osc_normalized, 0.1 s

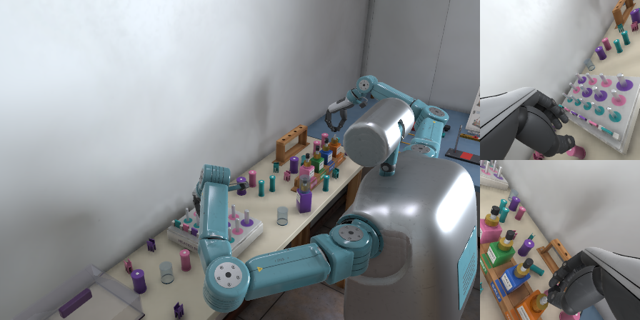R 519 -532 972, 0 0 -100, 95 30 0, 6, tips 15 35 124, 25 55 125, 6 57 125. L 537 257 998, 0 0 -100, -92 39 0, 22, tips 16 -28 125, 24 -65 126, 6 -65 125. Base. Camera -177 997 1784, 53 -68 -50, -79 -61 -2

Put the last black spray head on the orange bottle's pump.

[0.001, -0.006, -0.008, 0.000, 0.000, 0.000, 1.00, 0.000, 0.000, 0.000, 0.000, 0.000, 0.000, 0.000, 0.000, 0.000, 0.000, 0.000, 0.000, 0.000, 0.000, 0.000, 0.55, 0.000, 0.000, 0.000, 0.000, 0.000, 0.000, 0.000, 0.000, 0.000, 0.000, 0.000, 0.000]
